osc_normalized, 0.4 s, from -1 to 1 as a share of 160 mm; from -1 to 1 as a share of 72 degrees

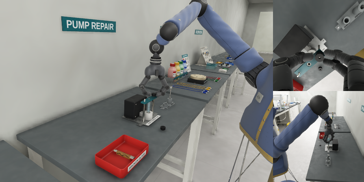R 695 -85 949, 0 0 -100, -97 -24 0, 27, tips 0 -26 159, 15 25 160, -15 24 160. Camera 715 891 1289, 7 -95 -31, -99 -9 4

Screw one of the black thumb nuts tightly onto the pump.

[-0.012, 0.006, 0.001, -0.005, -0.001, 0.607, 0.64, 0.000, 0.000, 0.000, 0.000, 0.000, 0.000, 0.000, 0.000, 0.000]
